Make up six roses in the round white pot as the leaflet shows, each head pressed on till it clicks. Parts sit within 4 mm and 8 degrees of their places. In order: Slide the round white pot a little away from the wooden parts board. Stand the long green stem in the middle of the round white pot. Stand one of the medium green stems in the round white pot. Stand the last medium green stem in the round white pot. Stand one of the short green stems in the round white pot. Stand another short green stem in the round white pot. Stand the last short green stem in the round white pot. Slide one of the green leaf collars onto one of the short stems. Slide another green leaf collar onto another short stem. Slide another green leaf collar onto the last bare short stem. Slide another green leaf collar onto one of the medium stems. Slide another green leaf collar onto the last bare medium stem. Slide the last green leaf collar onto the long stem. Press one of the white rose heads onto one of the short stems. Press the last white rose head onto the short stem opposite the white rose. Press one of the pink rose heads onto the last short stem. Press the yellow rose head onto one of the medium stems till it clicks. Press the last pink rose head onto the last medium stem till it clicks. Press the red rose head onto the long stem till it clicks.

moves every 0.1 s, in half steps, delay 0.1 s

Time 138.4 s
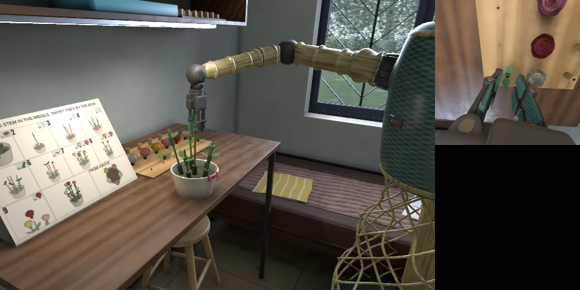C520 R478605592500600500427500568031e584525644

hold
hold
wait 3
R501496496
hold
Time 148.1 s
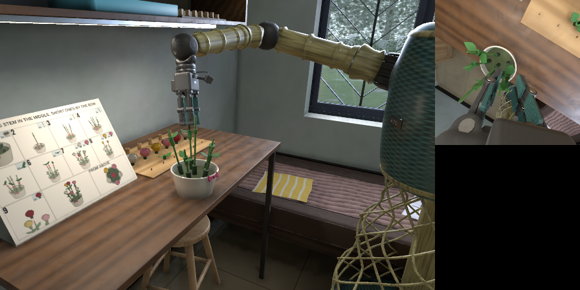C520 R479568499508596475527522594031e553505605

R538470530504478503500e522488530
R530496531503478505500e518502529
R517518535505476505500
R496538538506474503500
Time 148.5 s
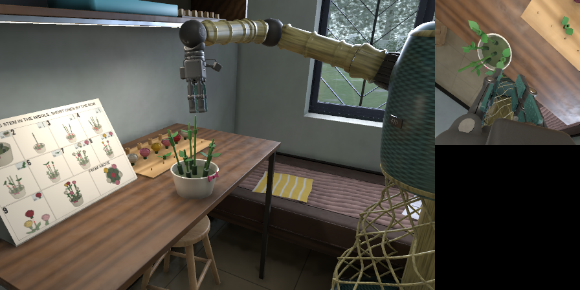C520 R486561505508597479510520597031e557503611

R478546539505470505500
R468546536505466505500
R463544533505466507500e491522495
R459542530507466507500e487526490
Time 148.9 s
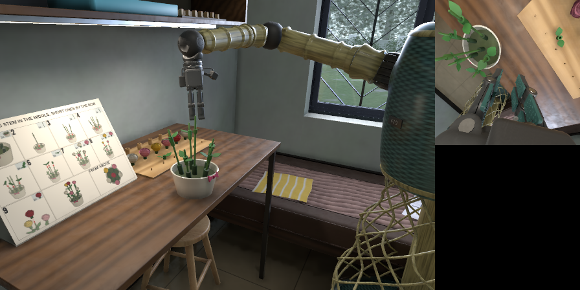C520 R483570513509598484488517598031e557506613

R455540532507466507500
R451540531507466507500
R448542533507466509500
R446544534505466509500
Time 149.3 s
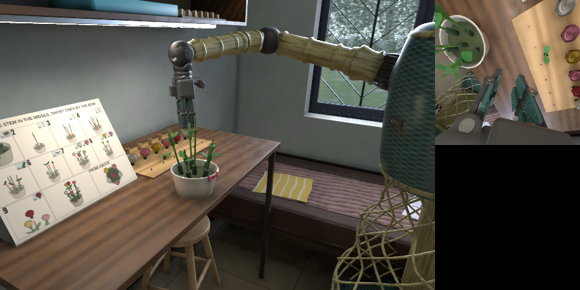C520 R473579521507599491462511592031e554511610

R440546537505466509500e482530483
R433552542505468507500
R432560546505470507500
R441560542505474507500
